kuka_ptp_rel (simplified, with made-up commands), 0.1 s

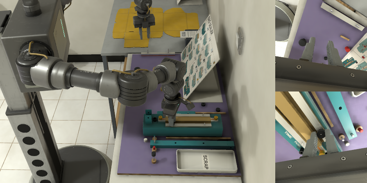R joints 88 26 -104 80 -75 1 169, 583 -236 897, 0 0 -100, -43 -90 0, 19. L joints -60 143 39 107 -54 14 71, 511 340 984, 0 0 -100, 99 11 0, 28. Torso joints 773. Base. Camera 428 -1270 1973, 1 76 -65, 100 -6 -6

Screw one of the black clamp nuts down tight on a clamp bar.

R: PTP_REL {A1 -0.02, A2 -0.17, A3 -0.01, A4 -0.30, A5 0.01, A6 0.08, A7 -0.09}
R: GRIP(34.4)
